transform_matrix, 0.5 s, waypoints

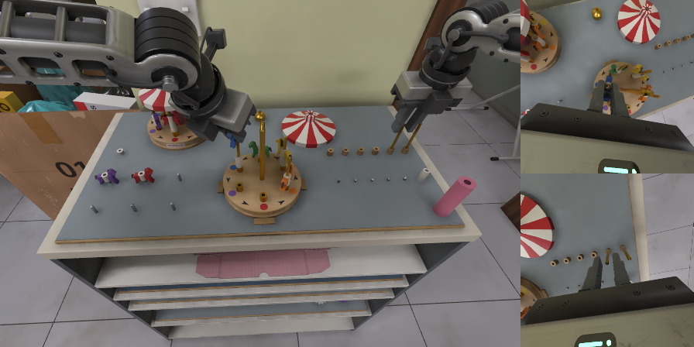R 553 -322 93, 17 0 -99, 2 -100 0, 20. L 479 34 140, 43 -24 -87, -49 -87 0, 12. Base. Head -2 48. Camera 119 -2 432, 67 -2 -74, -3 -100 0
right matrix: 0.985 0.018 0.172 0.553 0.017 -1.000 0.004 -0.322 0.172 -0.001 -0.985 0.093; gripper: 0.020
left matrix: 0.757 -0.487 0.435 0.479 -0.423 -0.873 -0.243 0.034 0.498 0.000 -0.867 0.140; gripper: 0.012
base: 0.000 0.000 0.000
head: -0.027 0.838

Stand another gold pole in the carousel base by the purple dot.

right matrix: 0.985 0.018 0.172 0.552 0.017 -1.000 0.004 -0.322 0.172 -0.001 -0.985 0.100; gripper: 0.000
left matrix: 0.757 -0.488 0.435 0.479 -0.423 -0.873 -0.243 0.034 0.499 0.000 -0.867 0.101; gripper: 0.000
head: -0.029 0.838
